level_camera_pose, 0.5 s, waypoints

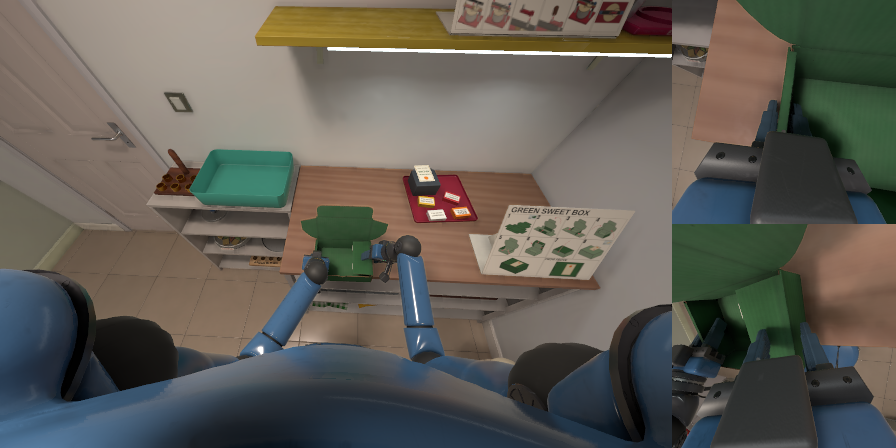R 133 797 372, -37 89 26, 92 40 -4, 45. L -84 848 396, -10 79 61, 99 16 -6, 20. Base. Camera 1735, 0 83 55, 100 0 0
R533699343463589526592540496045 L479712349490579561599516494020 B500500500

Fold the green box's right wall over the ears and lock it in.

R532701343474593525596528496045 L479714349489577563598519495019
